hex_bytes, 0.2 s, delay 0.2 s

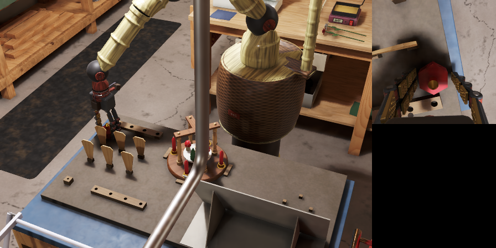R -350 1198 1495, 0 100 0, -81 0 59, 76. Base. Camera 1245, -2 62 79, 100 3 0

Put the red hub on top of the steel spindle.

8008008008027F7800BA1800800800
